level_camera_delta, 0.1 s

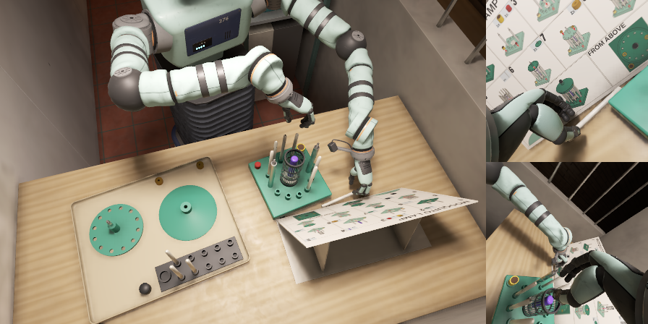R 133 722 498, 0 100 0, 96 0 -28, 22, tips 13 22 104, 20 57 106, 6 57 105. L 337 954 414, -7 100 -3, -40 0 92, 18, tips 13 -24 104, 20 -54 105, 5 -54 105. Base. Camera 1000, 0 89 46, 100 1 0

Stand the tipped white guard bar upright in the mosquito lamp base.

R500500500500500500499t500500500m500500500 L501506498500500500501t500500500i499500500m500500500 B500500500
